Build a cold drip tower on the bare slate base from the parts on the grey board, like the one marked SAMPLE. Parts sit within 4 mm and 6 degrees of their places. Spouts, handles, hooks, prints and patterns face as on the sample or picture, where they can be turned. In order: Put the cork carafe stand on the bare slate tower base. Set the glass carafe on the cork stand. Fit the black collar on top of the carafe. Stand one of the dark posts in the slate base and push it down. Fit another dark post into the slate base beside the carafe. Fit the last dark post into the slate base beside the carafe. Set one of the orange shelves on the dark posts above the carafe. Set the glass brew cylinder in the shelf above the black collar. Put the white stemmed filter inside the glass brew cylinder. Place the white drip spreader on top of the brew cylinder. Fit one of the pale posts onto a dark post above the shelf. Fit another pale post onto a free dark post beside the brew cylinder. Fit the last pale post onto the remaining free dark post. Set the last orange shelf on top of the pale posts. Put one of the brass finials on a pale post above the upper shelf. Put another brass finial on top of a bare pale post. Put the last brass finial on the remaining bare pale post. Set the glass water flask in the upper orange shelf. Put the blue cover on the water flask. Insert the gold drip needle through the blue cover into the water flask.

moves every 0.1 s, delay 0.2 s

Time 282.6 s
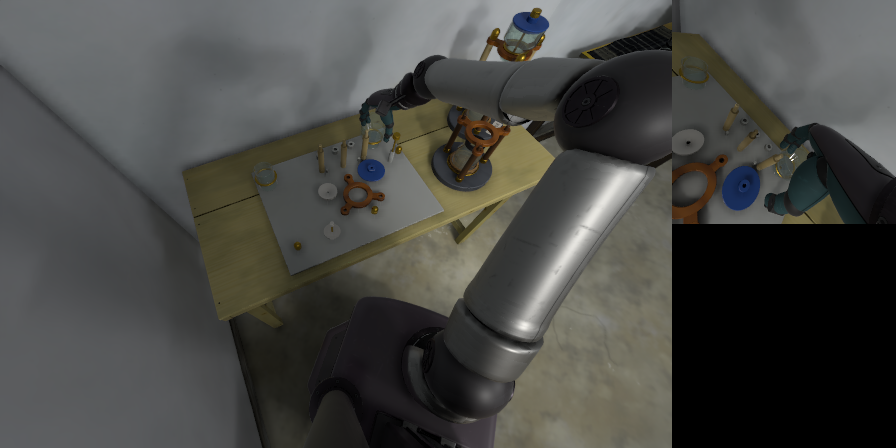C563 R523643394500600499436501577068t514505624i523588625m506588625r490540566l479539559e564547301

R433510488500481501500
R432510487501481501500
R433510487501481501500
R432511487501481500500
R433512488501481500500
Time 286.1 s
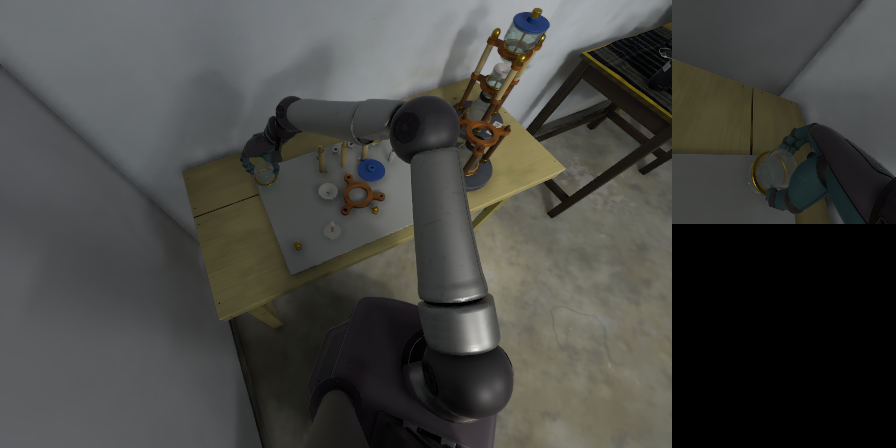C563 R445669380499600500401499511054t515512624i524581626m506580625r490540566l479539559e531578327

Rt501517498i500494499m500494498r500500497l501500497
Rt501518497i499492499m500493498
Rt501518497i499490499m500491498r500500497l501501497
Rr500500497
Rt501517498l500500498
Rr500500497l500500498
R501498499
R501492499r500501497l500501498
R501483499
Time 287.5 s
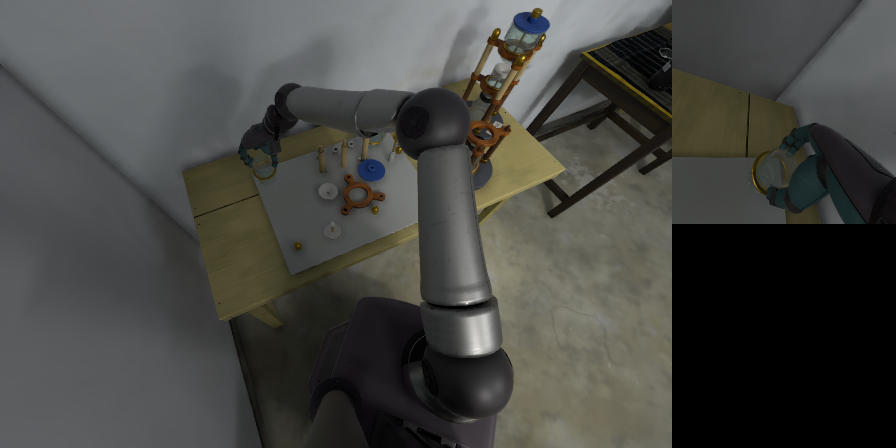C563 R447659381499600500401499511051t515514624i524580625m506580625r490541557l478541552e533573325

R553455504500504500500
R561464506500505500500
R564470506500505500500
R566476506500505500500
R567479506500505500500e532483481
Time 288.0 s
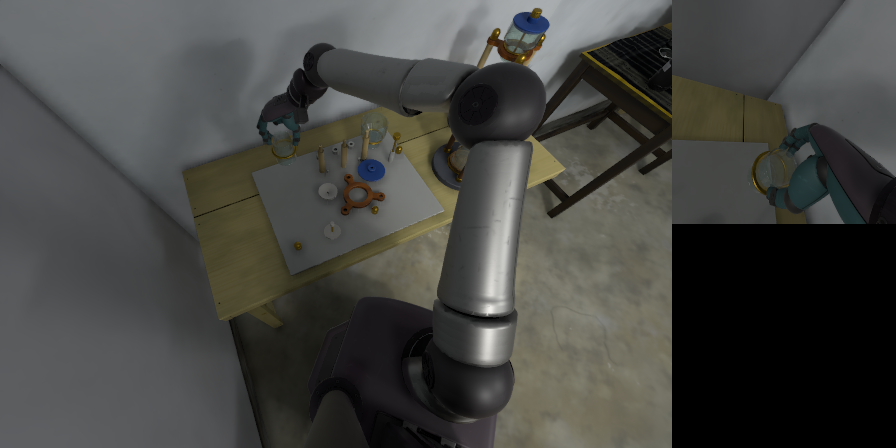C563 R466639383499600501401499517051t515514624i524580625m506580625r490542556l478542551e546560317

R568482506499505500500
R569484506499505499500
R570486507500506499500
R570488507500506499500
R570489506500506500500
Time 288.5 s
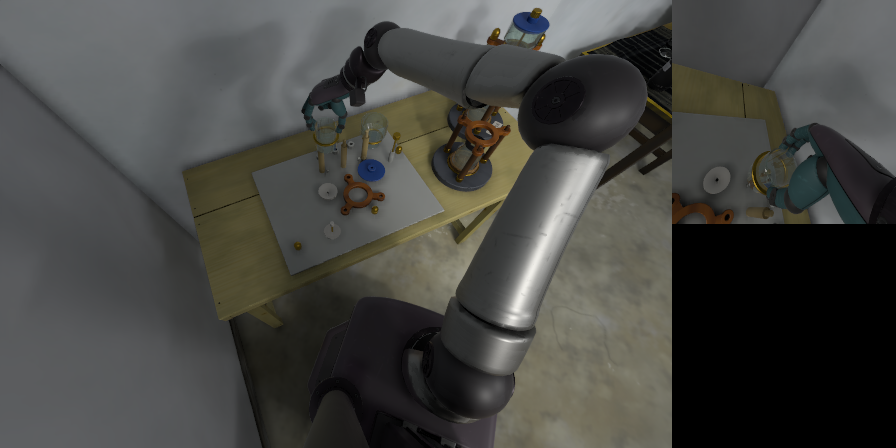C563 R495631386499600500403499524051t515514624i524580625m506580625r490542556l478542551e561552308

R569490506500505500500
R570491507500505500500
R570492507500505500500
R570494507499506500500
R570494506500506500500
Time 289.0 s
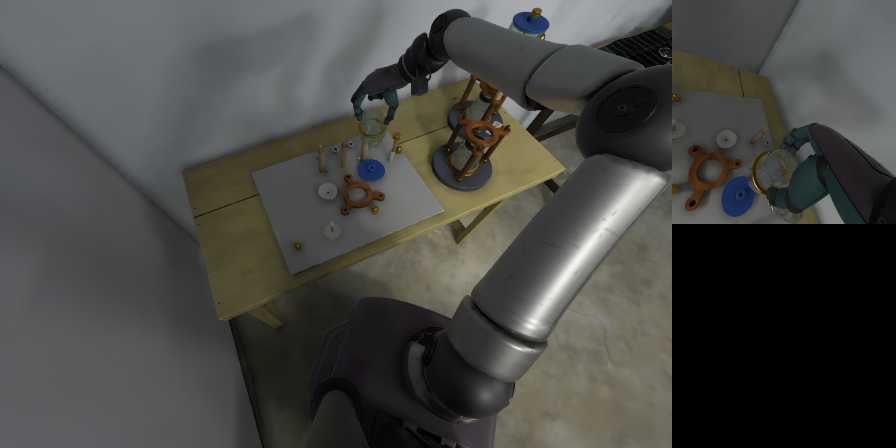C563 R525627389500600501405499533051t515514624i524580625m506580625r490542556l478542551e573550302

R570495506500506499500
R571496506500505499500
R571497507500505499500
R571498507500505500500
R570499507500506500500
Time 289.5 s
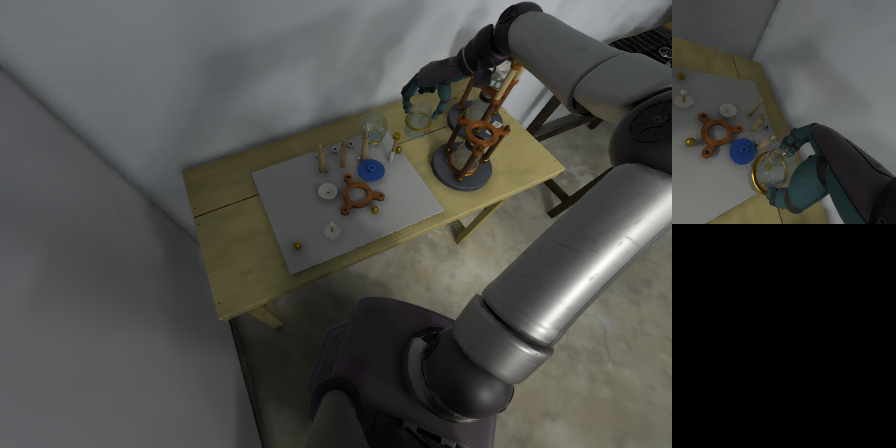C563 R556625393500600500409500540051t515514624i524580625m506580625r490542556l478542551e582553298

R569500506500506500500
R568502506500506500500
R564503506500505500500
R555504505500504500500t502518498m500491499r500501500
R543505504500503499500
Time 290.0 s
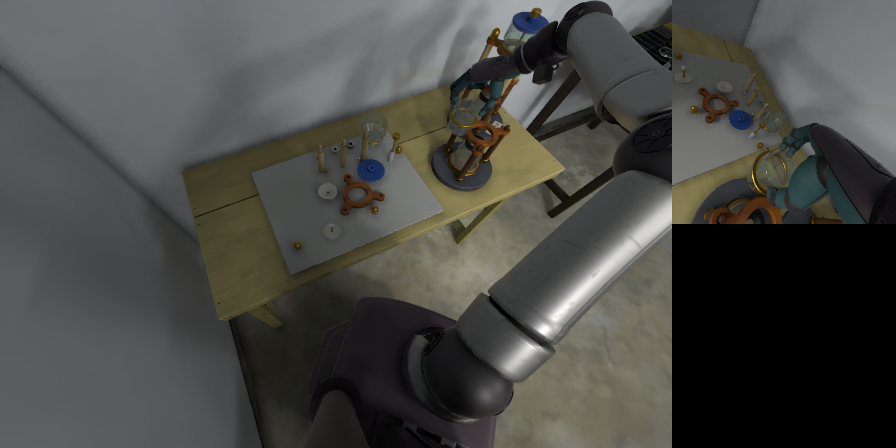C563 R586625396500600500412500548051t515514624i524580625m506580625r490542556l478542551e591561300

R530506502500502499500
R520506501500502499500
R511505500
hold
R501500499
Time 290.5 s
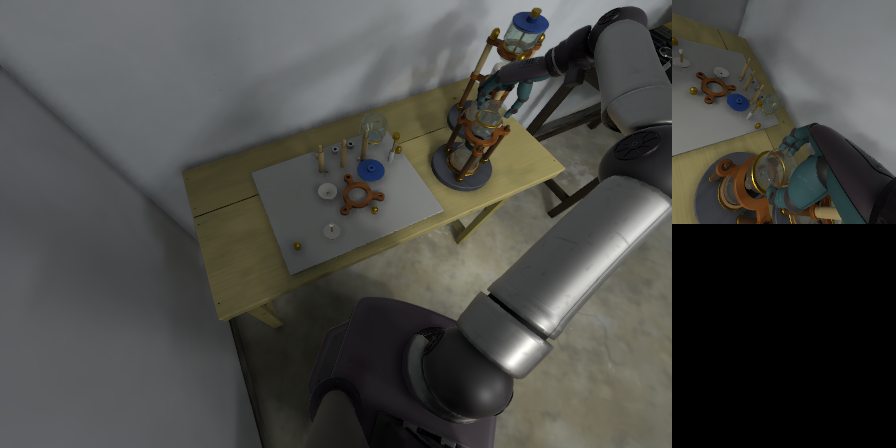C564 R601627396500600500414500551051t516514625i524580625m506579625r490543556l478542551e596569302

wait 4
R499499499
R498499499
hold
Rt500518497
hold
hold
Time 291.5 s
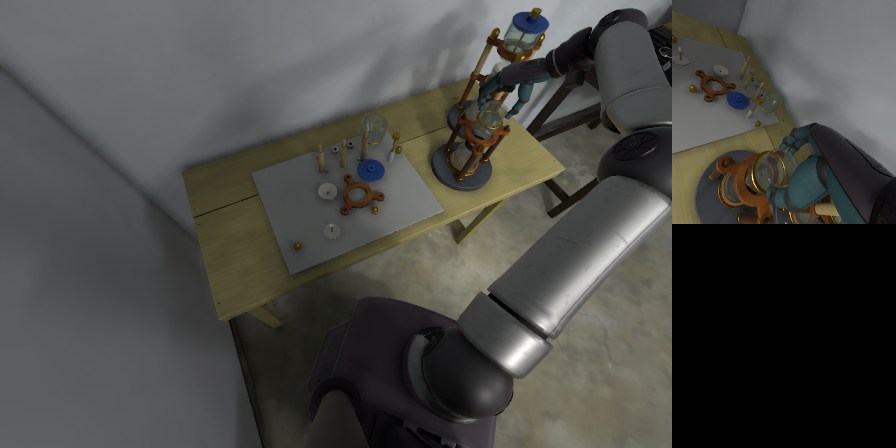C563 R602629398500600500415500552051t516514625i524580625m506579625r490543556l478542551e596571304

R501500499
R501502499501500500500
R502504499502500499500
R501505498
R500506498
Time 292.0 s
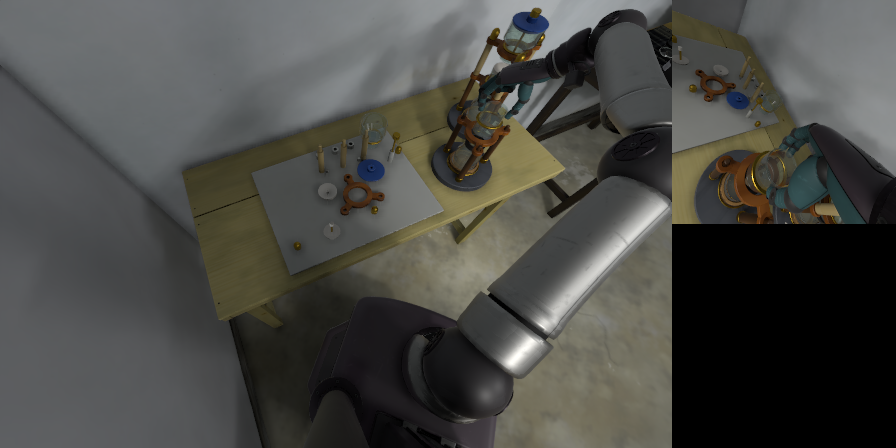C563 R602629398500600501415500552051t516514624i524580625m506579625r490543556l478542551e596571304

R500506499
R500506499
R500506499
R500506499
R500506499
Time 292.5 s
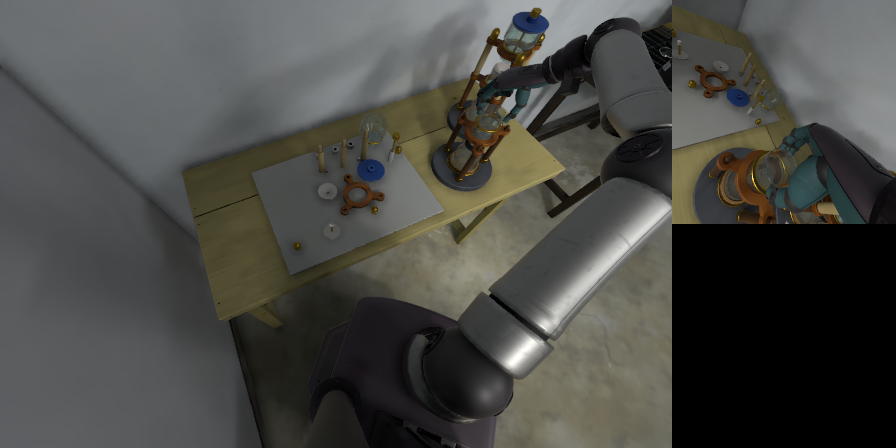C563 R603632398501600502415500552051t516514624i524580625m506579625r490543556l478542551e597571303

R500506499
R499506499
R500506499
R500506499
R500506499
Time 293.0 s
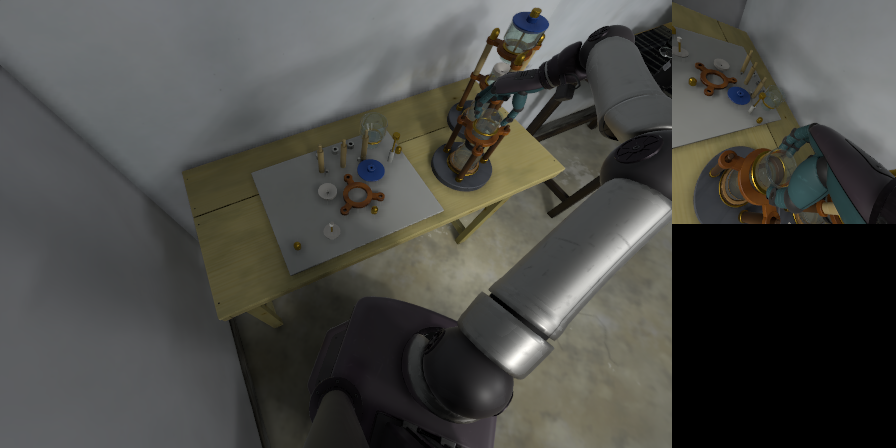C563 R602635398501600502415500552051t516514624i524580625m506579625r490543556l478542551e598572303

R500506499
R499506499
R500506499
R499504499
R500502499
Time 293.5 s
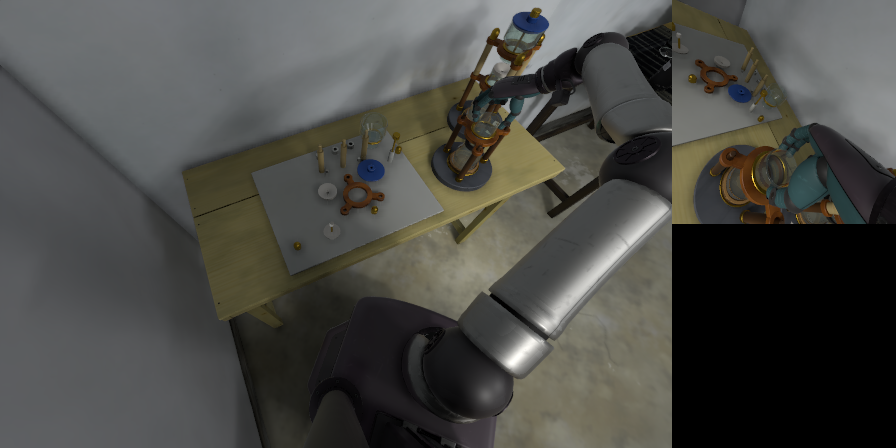C563 R603638398501600502415500552051t516514624i524580625m506579625r490543556l478542551e598573304

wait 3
Rt500514498i499493499m500493498
Rt500505500i500498500m500498500
Rt500499500i500501500m500501500
Rt500497500i500503500m500503500
Rt500495500i500505500m500505500
Rt500493500i500508500m500508500r500499502l501498502
Rt500495500i500504500m500505500r500498506l500499503
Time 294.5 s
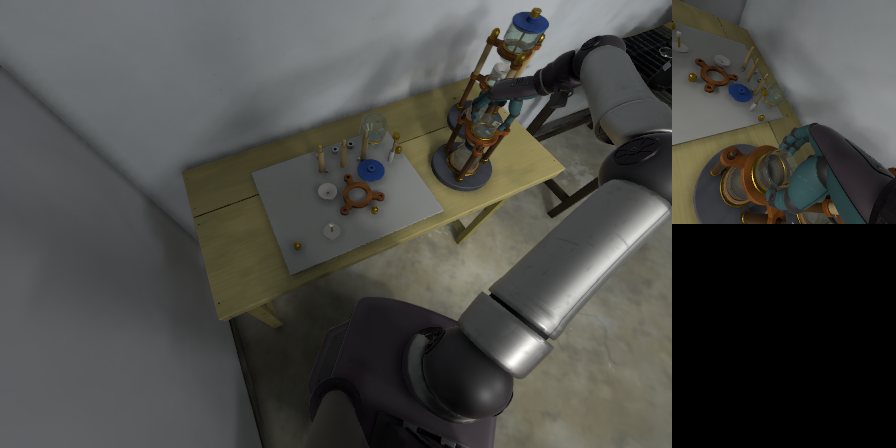C563 R603639398501600502415500552056t516511625i524582625m506582625r490543556l478542551e598573304

Rt500498500r500499504l500499504
R500497498r500499503l500499503
R500492498r500500502l501497504
R500487499l501498503
R499483499r500500502l501500504
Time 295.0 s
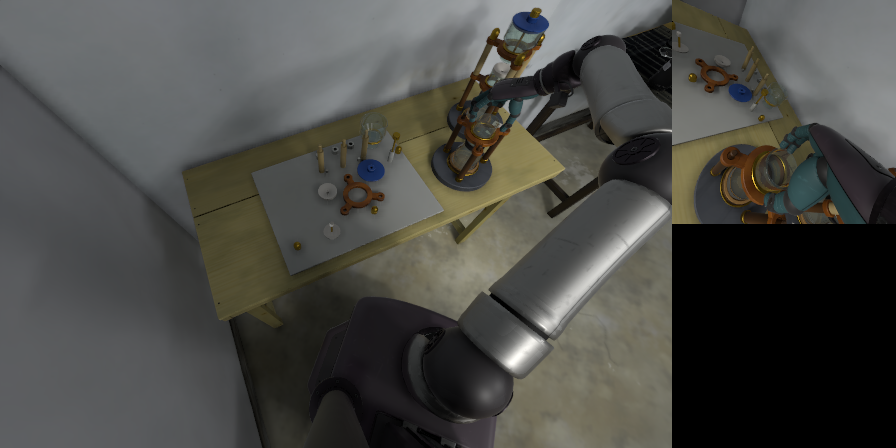C563 R603639398501600502415500552067t515506625i524587625m506587625r490541561l478540555e598573304

R499482499r500500502l500500502
R499487499r500500502
Rr500500502l500500501
R500498499
Rr500499501
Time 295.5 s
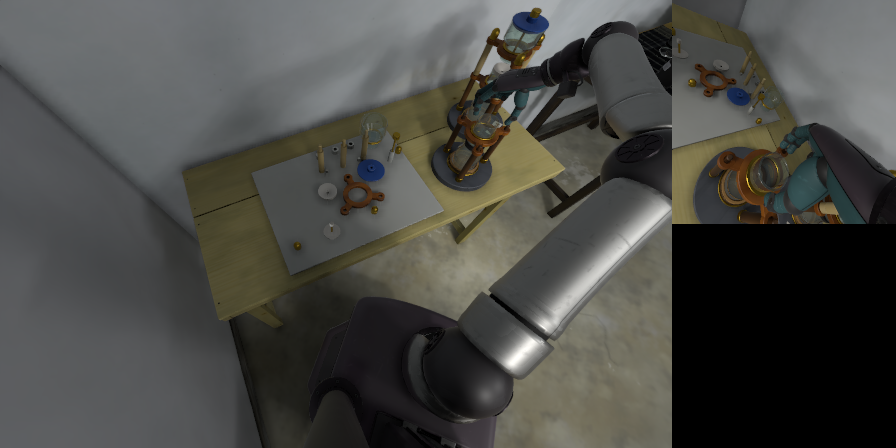C563 R603633398501600502415500552067t515506625i524587625m506587625r490541564l479539559e597571303

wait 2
Rt500498500i499503501m500495499
Rt500493500i497509501m499478490
Rt500487500i494514500m499463472
Rt500485499i494514498m500464459
Rt500489498i495508498m502479461
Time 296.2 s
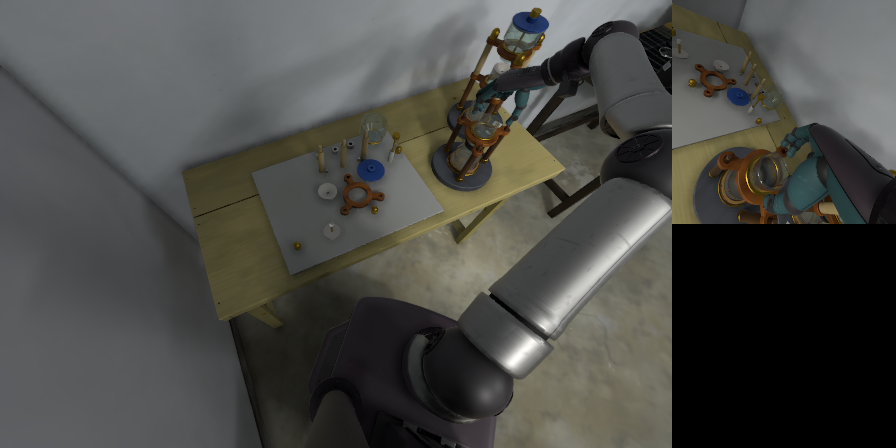C563 R603633398501600502415500552067t515502625i522594626m505572620r490540566l479539560e597571303

hold
Rm500499491
Rm500500497
hold
hold
hold
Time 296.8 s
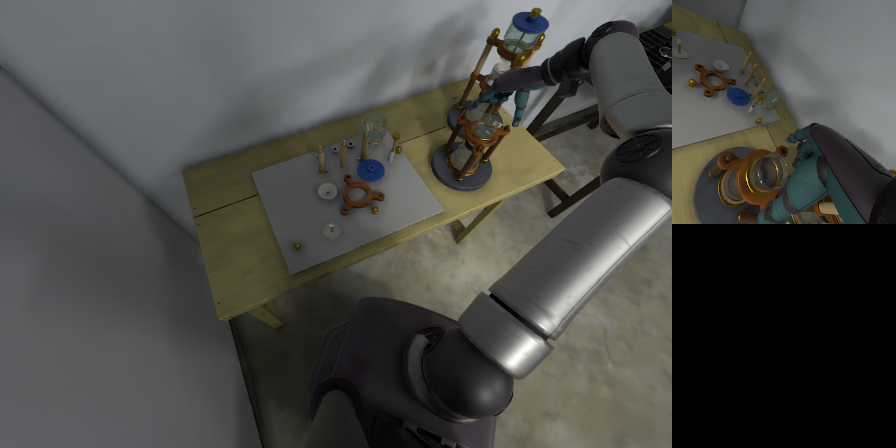C563 R603633398501600502415500552071t515488623i516605624m506544574r490540566l479539560e597571303

R495495497500499500500t499513501i499493501
R489492493500498500500t499517501i499489501
R478492487500496500500t500515501i500487501
R468497480500494500500t500513500i500487500
R455503474500491500500t500514500i500487500
R446507469500490500500t500514500i500488500
R442511467500489501500t500512500i500488500
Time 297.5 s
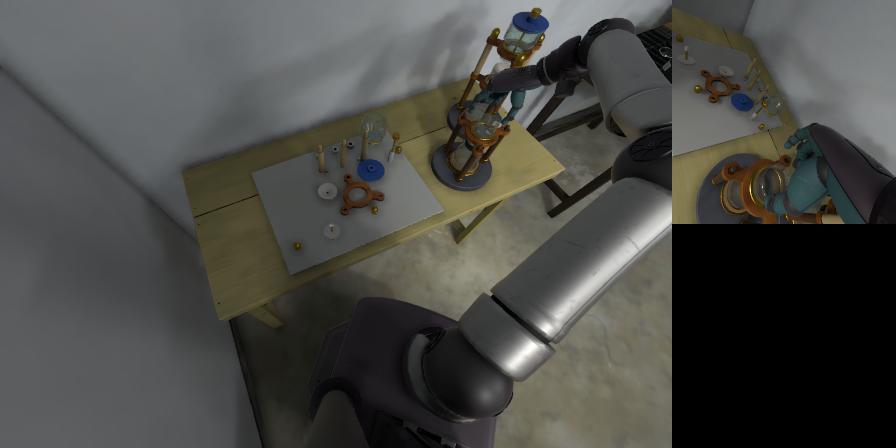C564 R596630392501600502412500548046t515506624i515590625m506544574r490540566l479539560e596565298

R440513466500489501500t500509500i500488500
R441515466499489501500t500508500i500488500
R441515466499489500500t500499500i500497500
R441515465499489500500t501506498i501492498m500500498r500500499l500500498
R440516466500489500500t501500500i500498500m500500501r499500500l500500499
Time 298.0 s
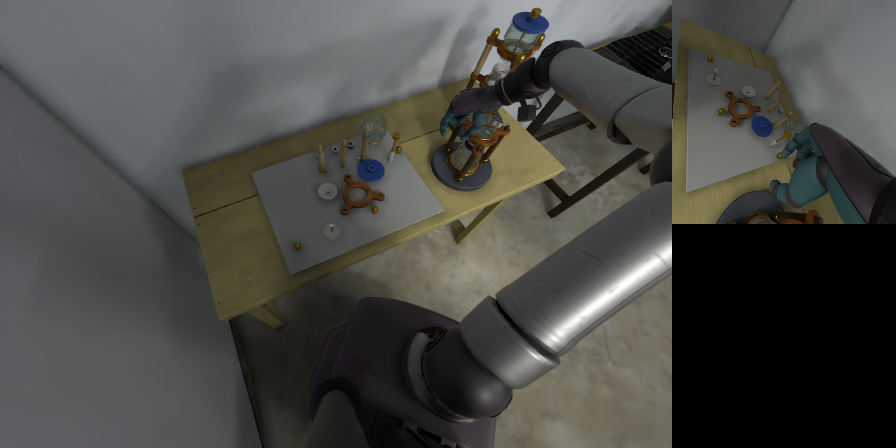C563 R572636381501600502406500534019t515524624i515571625m506543574r490540566l479539560e592555292

R441517466500489501500t501507499i501492499m500500499r500500499
R441517466500489501500t501511497i501489497m500500497r500500497l501501498
R442517466500489501500t500501500i500499500m500500501r500500501l500500501
R441518466500489500500t500504499i500497499m500501500r500501500l501500500
R442519466500489500500t499496502i499504502m500500502r500500502l500500502
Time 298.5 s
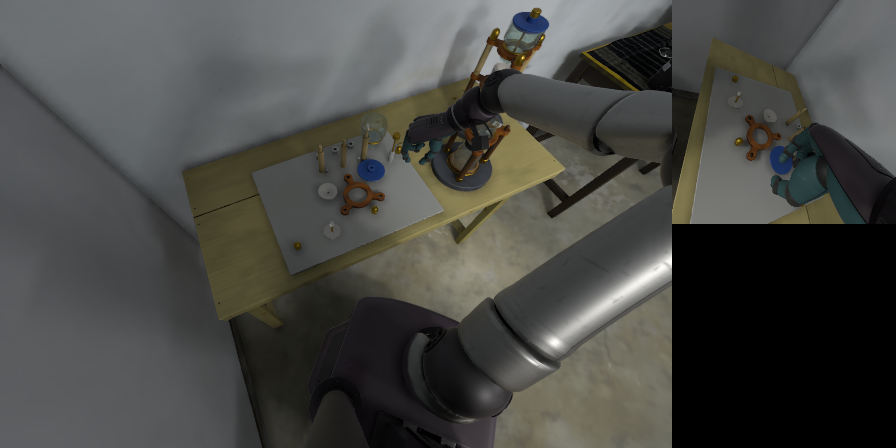C563 R547643367500600501402500518007t516530623i516561624m506543572r490540564l479539558e587549289

R442519466499489500500t500504499i500495499m500500499r500500499l500500499
R443520466499489500500t499496501i499505501m500500501r500500501l500500501
R442521466500489500500i499505501m500500501
R444522467500489500500
R446522468500490501500t500498501
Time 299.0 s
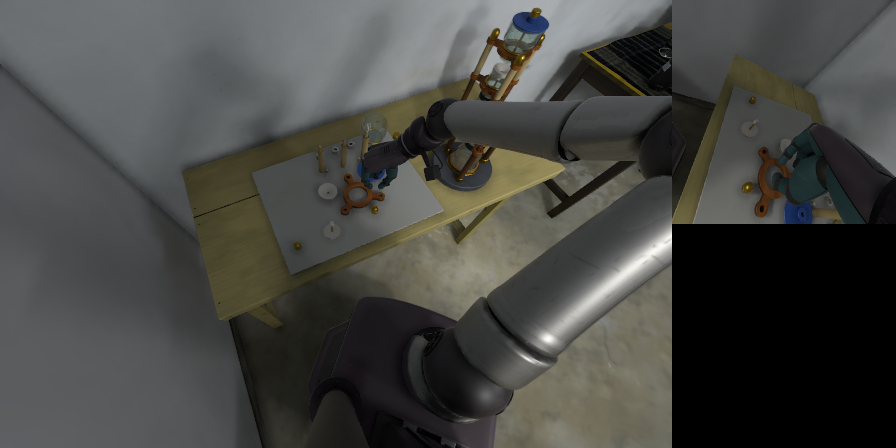C563 R521652353500600500400500502004t515532623i516560624m506543573r490540565l479539559e582548293

R453522473500491501500
R462520478500493501500
R475518485500495500500
R485516490
R494511494
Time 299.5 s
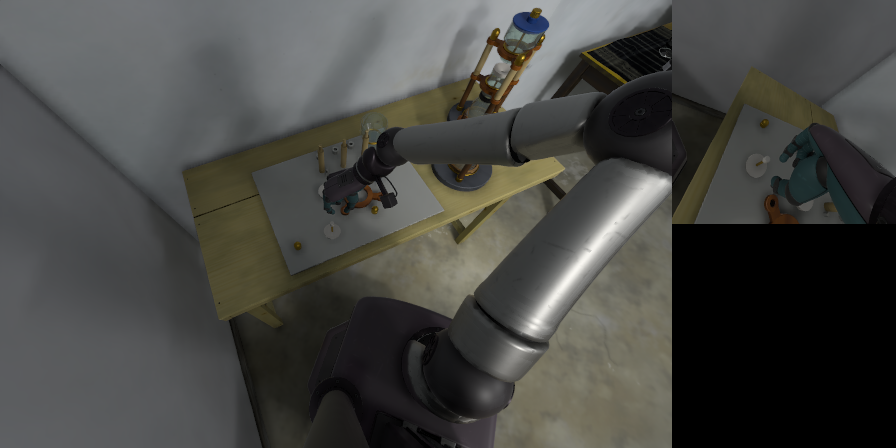C563 R499662341500600500401500487012t515528624i515565625m506544574r490540566l479539560e575552302

hold
hold
hold
hold
hold
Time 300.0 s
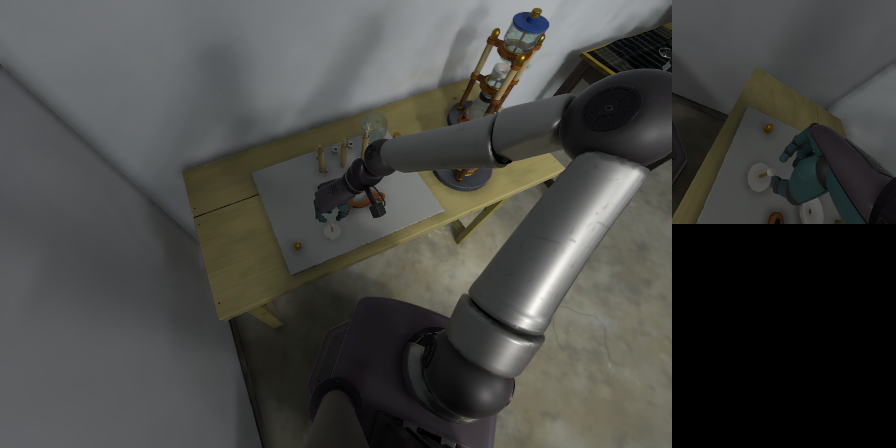C563 R495666338500600500401500485012t515528624i515565625m506544574r490540566l479539560e573554306

hold
hold
R501499500
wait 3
R501504498
R500510498t500506500i500495500
R500514498
R500515499t500506500i500495500
R501510499t500505500i501495500
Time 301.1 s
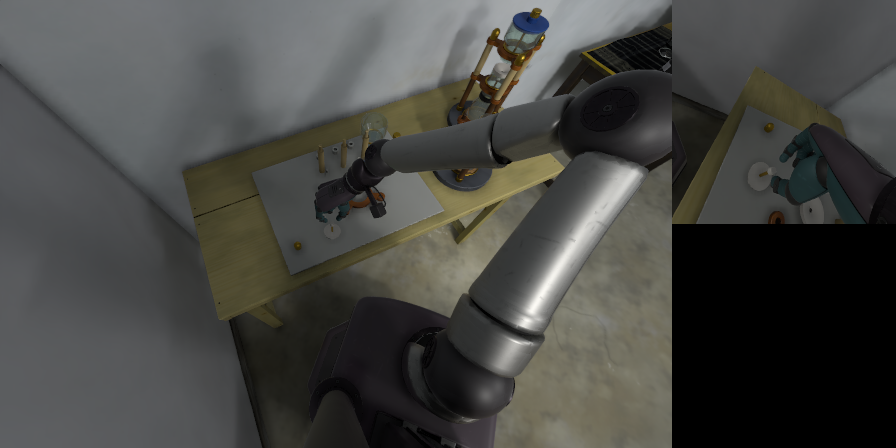C563 R496667338500600500401500485010t515529624i515565625m506544574r490540566l479539560e573555307

Rt500504500i501495500
Rt500505500i501495500
Rt500503499i500497499
Rt501507497i501493497m500500498r500500498l500500498
Rt501509496i501491496m500500497r500500497l501500497
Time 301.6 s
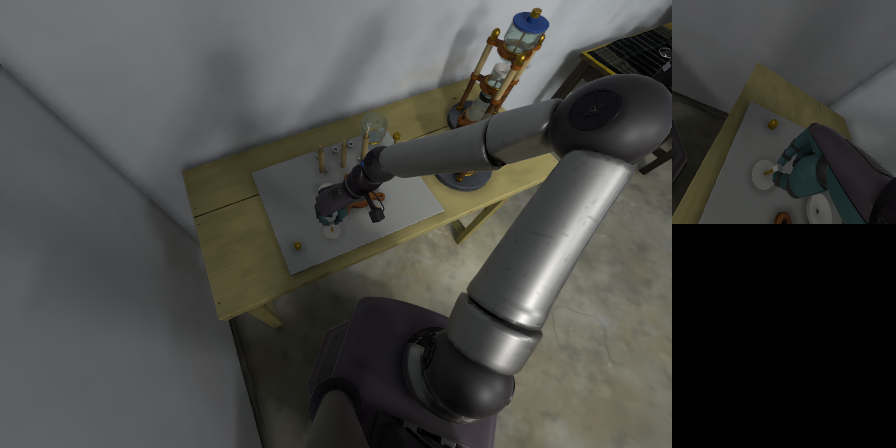C563 R496672338500600500401500485001t515535625i516558626m506543574r490540566l479539560e573558309

Rt501509497m500500497
R500499499m500500497r500500497l501501497
Rt501509498m500500497r500500497
Rm500500497l500500498
Rm500500497r500500497l500500498
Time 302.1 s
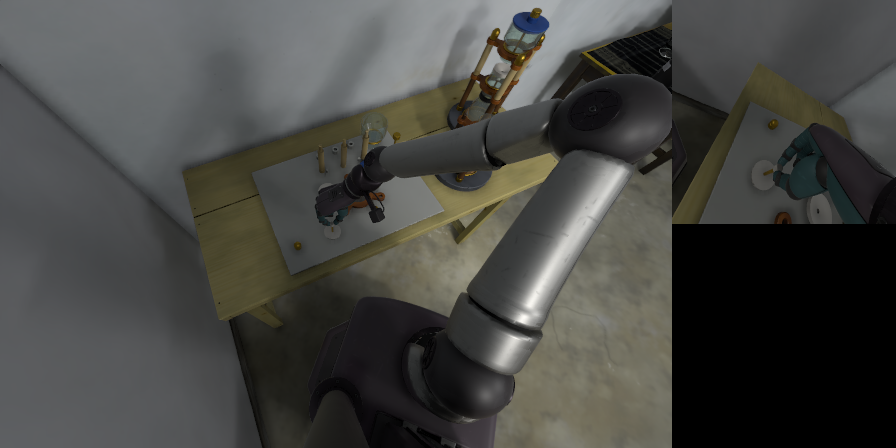C563 R496672338500600500401500485000t515536624i516557625m506544571r490540563l479539557e573558309

R501498499
R501492500m500500497r500501497l500501498
R503484501
R510475505500502501500m500500497l500501498
R520468509500504501500m500500497r499501498
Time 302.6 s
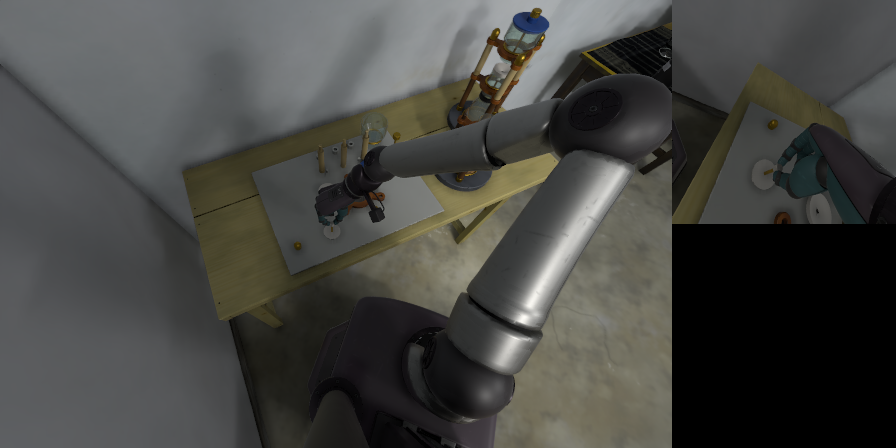C563 R496671338500600500401500485000t515536624i516557625m506544567r490540559l479540553e573557309

R533463517500507500500e512479470
R542462522500508500500e512479467
R548463526500510500500m500501499r500502499l500501499
R551466528500511500500
R553468529500511500500
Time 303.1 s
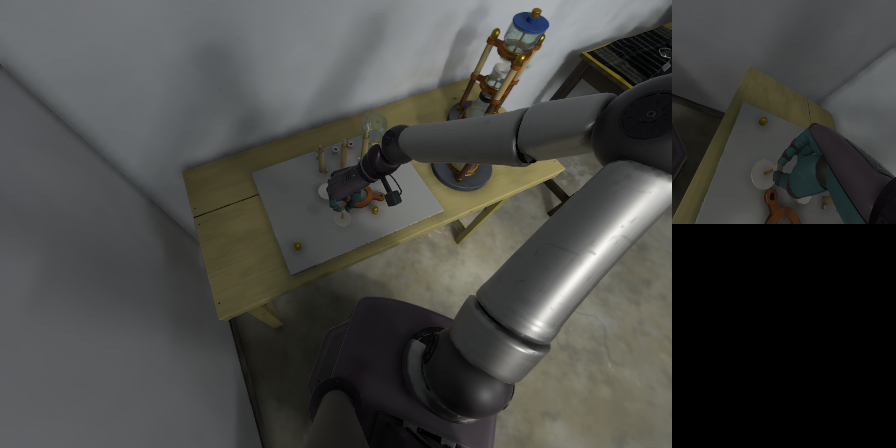C563 R505658343500600500400500491000t515536624i516558625m507544563r490542556l478541551e577550298

R554470529500511500500
R555471530500511500500
R555472530500511500500
R555473530500511500500
R555474530500512500500
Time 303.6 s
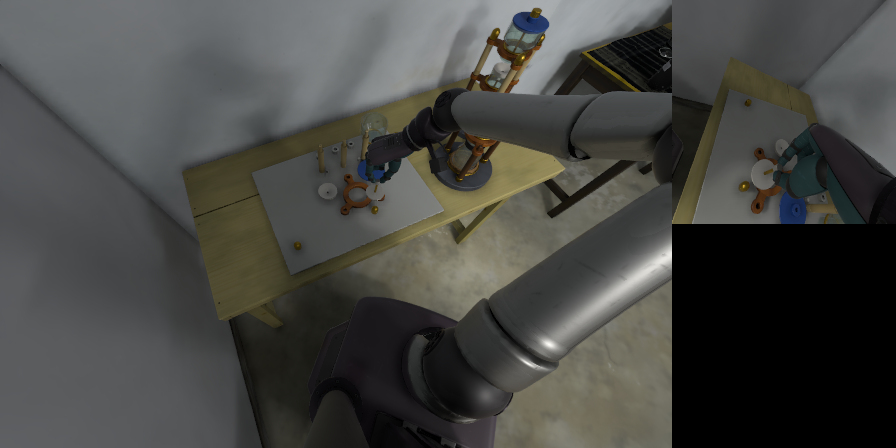C563 R528644356499600500400499508000t515536624i516558625m507545562r490543555l478542551e582545288

R555474530500512500500
R555475530500512500500
R556476530500512499500
R556477530500512499500
R556478531500512499500
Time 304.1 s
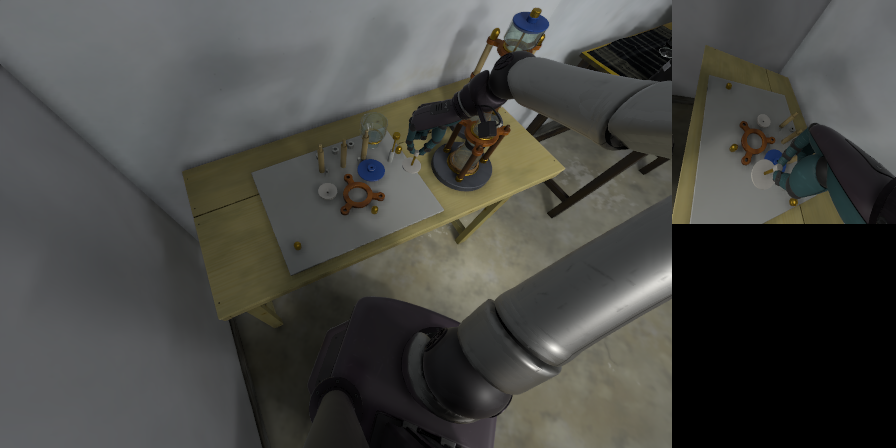C563 R551633370499600500403499525000t515536624i516558625m507545562r490543555l478542551e586547286

R556479531500512500500
R557480531500512500500
R557481531500512500500
R556484531500512500500
R554487530500511500500
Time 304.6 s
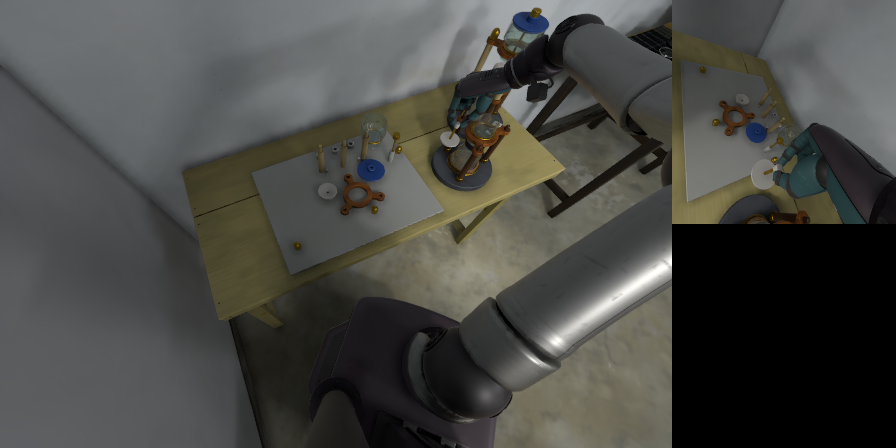C563 R576624383499600500409499542000t515536624i516558625m507545562r490543555l478542551e591552290

R547493526500510499500
R539497521500508499500
R526503514501506499500
R517508509
R508507504501502500500
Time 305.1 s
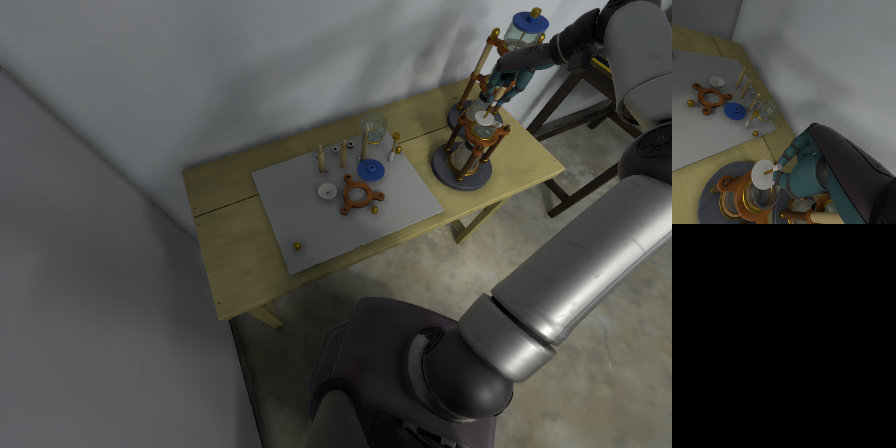C564 R597618394499600500417500555000t515536624i516558625m507545562r490543555l478542551e594563298

R503504501
hold
hold
hold
hold
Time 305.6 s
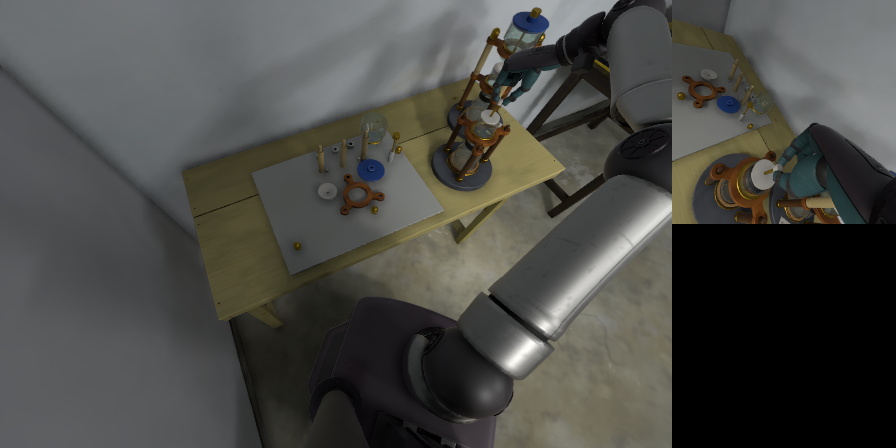C563 R602621398499600500419499559000t515536624i516558625m507545562r490543555l478542551e595568302

hold
hold
R499499499
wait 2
R500500498499500499500
R501502498
R501503498498500499500
R501505499
R500505499
R500506499
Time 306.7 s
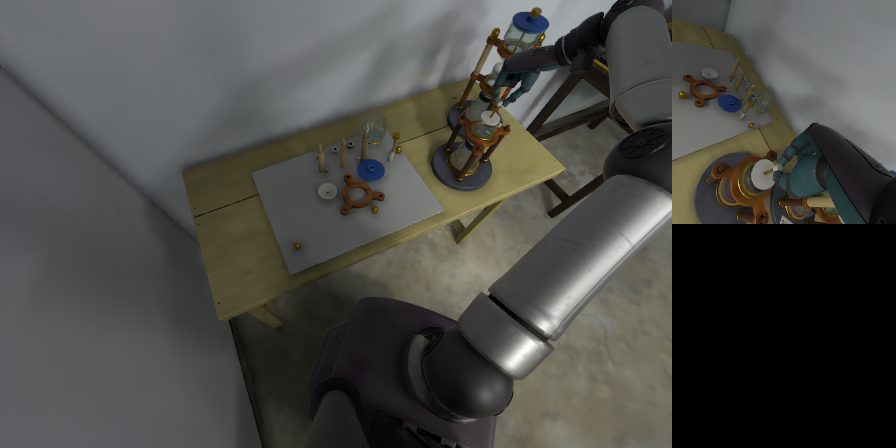C563 R602622398500600499419501559000t515536624i516558625m507545562r490543555l478542551e595568303

R500506498
R500506498
R500504499
hold
hold
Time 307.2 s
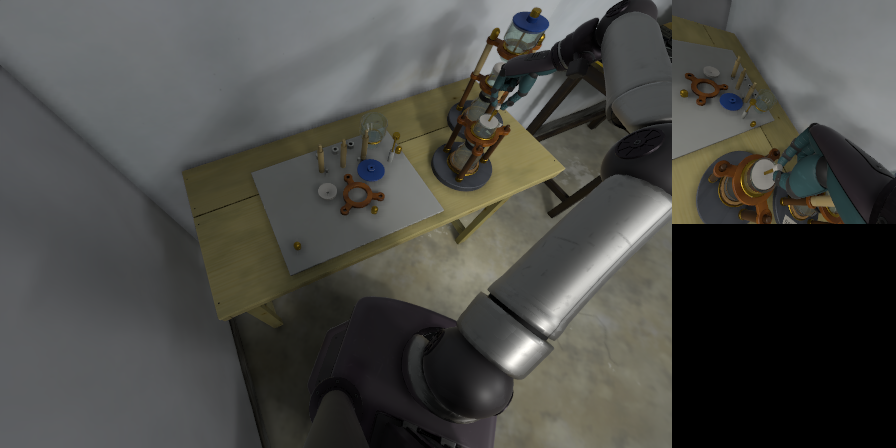C563 R603625398500600498419501559000t515536624i516558625m507545562r490543555l478542551e596569303

hold
R499506498
R500513498
R500520498
R500523499
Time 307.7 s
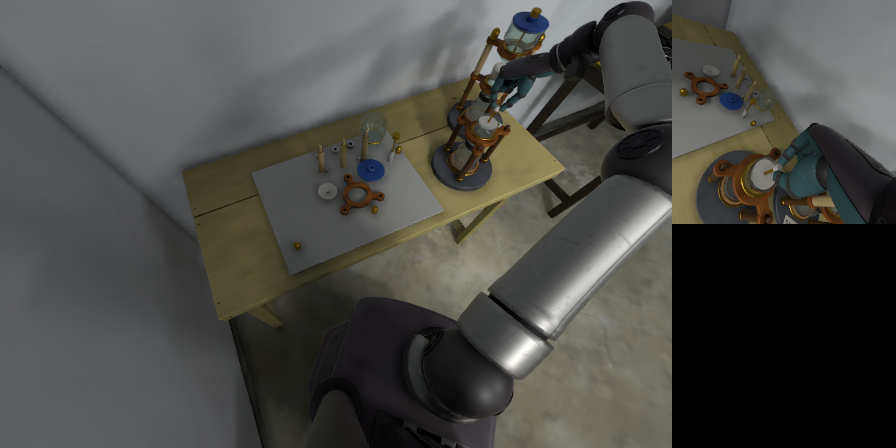C563 R603626398500600498419501559000t515536624i516558625m507545562r490543555l478542551e596569303

R500525499501500499500
R500525498
R500519498
R500513499
Rt502510497i501492498
